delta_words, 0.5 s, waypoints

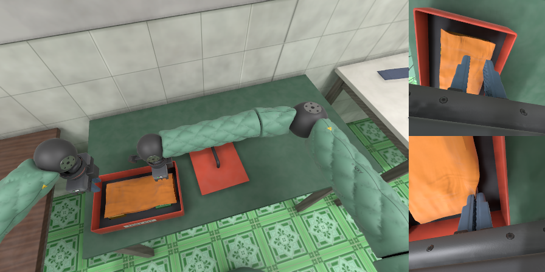R -175 749 311, 0 100 0, -21 0 98, 2. L -378 650 235, 0 100 0, -21 0 98, 22. Base. Camera 801, -2 84 55, 100 3 0

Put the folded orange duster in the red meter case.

R left 1 down 1 away 3 open 1 L tipaway 0 B500500500
